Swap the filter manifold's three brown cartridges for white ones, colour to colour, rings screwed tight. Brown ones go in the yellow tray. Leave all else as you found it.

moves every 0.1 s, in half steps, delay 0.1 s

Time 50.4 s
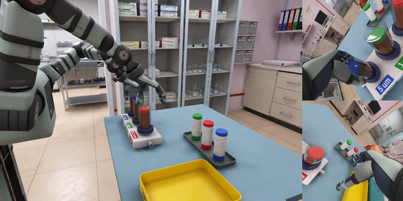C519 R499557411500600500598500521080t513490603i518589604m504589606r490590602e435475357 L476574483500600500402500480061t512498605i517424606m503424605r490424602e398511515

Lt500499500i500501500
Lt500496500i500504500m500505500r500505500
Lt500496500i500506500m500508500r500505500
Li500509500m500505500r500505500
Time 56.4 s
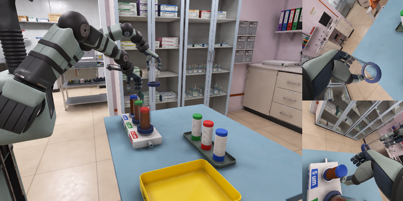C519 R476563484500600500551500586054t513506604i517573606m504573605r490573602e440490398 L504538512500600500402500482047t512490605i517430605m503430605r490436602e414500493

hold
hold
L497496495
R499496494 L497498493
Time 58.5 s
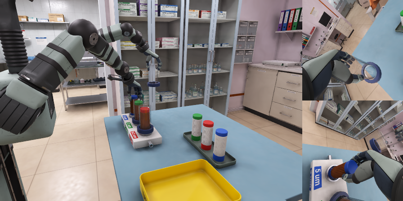C519 R476575484500600500551500586039t513513604i517567605m504564605r490565602e446495400 L503538511500600500402500482047t512490605i517430605m503430605r490436602e414500493

Rm500495500r500495500
Rt500505500i500497500m500499500r500497500
Rt501515498i500492499m500498499
Rt501517497i500491499m500497499
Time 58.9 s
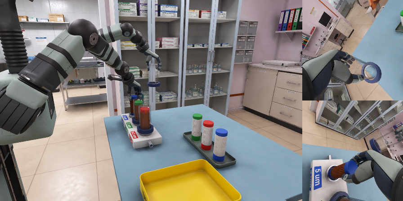C519 R476575484500600500551500586037t513514604i517565605m504562606r490559602e446495400 L503538511500600500402500482047t512490605i517430605m503430605r490436602e414500493

Rt501516497i500491499m500492498 Lt503471493
Rt500517496i500489498m500490497r500498500
Rt500518496
hold
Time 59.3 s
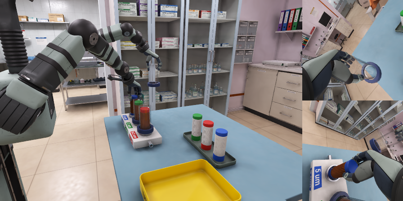C519 R476575484500600500551500586032t513517604i518563605m503562605r490559602e446495400 L503538511500600500402500482047t513490605i517430605m503430605r490436602e414500493

hold
R501474497
R508454498
R538454500503502501500
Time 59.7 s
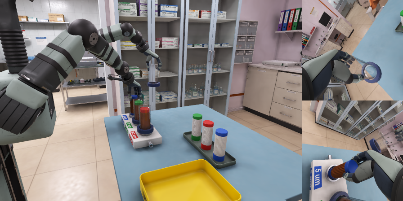C519 R476572484500600500551500586032t513517604i518563605m503562605r490558602e445494399 L504538511500600500402500482047t513490605i517430605m503430605r490436602e414500493

R570470498504506503500t501520495i499489498
R593480480504510505500t501522493i499488497m500490497
R597484458506512504500t502525492i499486497m500489497
R590486433508512503500t502526492i499485497
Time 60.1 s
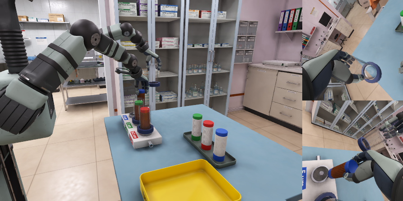C519 R491566482498600502556499583032t513518604i518563605m503562605r490558602e451496396 L504538512500600500402500482047t513490605i517430605m503430605r490436602e414500493

R577490415507514506500m501488496
R565492403507516506500i500485496
R558494399507516506500
R550498396510516506500 Lt501472493
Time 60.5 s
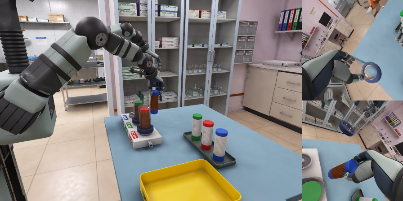C519 R507565464495600508564497576031t513518604i518563605m503562605r490558602e459494381 L503538511500600500402500482047t513490605i517430605m503430605r490436602e414500493

R544500393510518506500
R541500390508518507500
R535500388508518507500
R533502387508518507500
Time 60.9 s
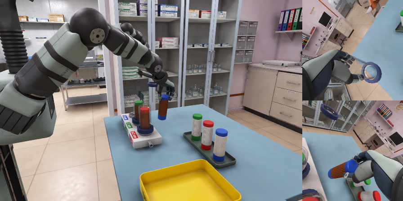C519 R517565442491598515574496567031t513518604i518562605m503562605r490558602e462493362 L504538511500600500402500482047t513490604i517430605m503430605r490436602e414500493

R531504388508518507500e508514410
R529502389510518506500e504518412
R528504387510518506500
R528502387508518507500
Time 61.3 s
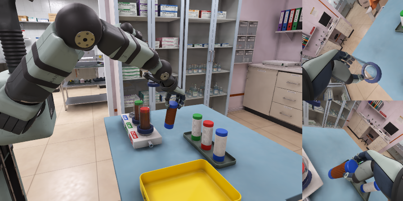C519 R524566418489596524582496557031t513518604i518562605m503562605r490558602e462495342 L504538511500600500402500482047t513490604i517430605m503430605r490436602e414500493

R526502388508518507500
R526502388507518506500 L496498500
R526504388507516506500
R527502390507514506500
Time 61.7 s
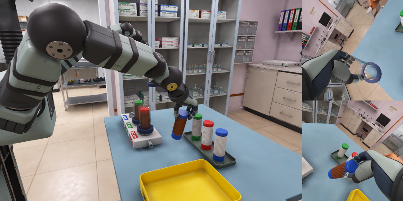C519 R530568395487594531589497545031t513518604i518562605m503562605r490558602e458500326 L504538511500600500402500482047t513490604i517430605m503430605r490436602e414500493

R527502390507514506500
R527504390504512505500
R525504393504510505500
R521500410504508503500
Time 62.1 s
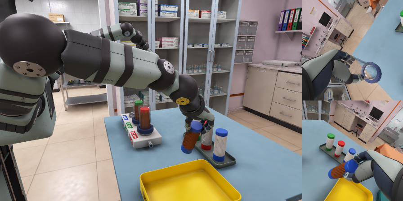C519 R536569371487592536593499536031t513518604i518562605m503562605r490558602e455505316 L504538511500600500402500482047t513490604i517430605m503430605r490436602e414500493

R514500431501506502500
R507498463501504502500
hold
hold
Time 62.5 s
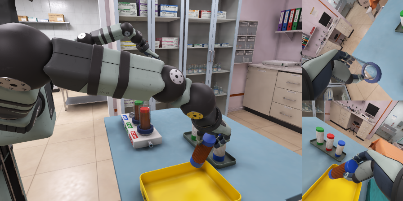C519 R539569359486591539595500533031t513518604i518562605m503562605r490558602e455507314 L504538511500600500402500482047t513490604i517430605m503430605r490436602e414500493

hold
hold
hold
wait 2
R495496504
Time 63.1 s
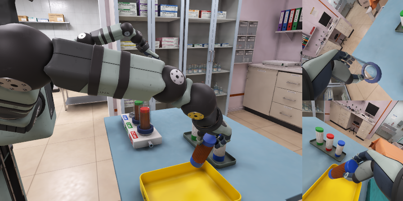C519 R539569359486591539595500533031t513518604i518562605m503562605r490558602e455507314 L504538511500600500402500482047t513490604i517430605m503430605r490436602e414500493

hold
hold
hold
R495514503
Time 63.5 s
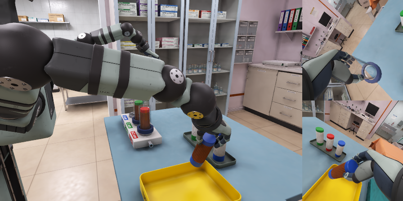C519 R539569360486591539595500533031t513518604i518562605m503562605r490558602e455507314 L504538511500600500402500482047t513490604i517430605m503430605r490436602e414500493

R495534503 Lm501512497
R496552500
R497556499
R497550499499500498500
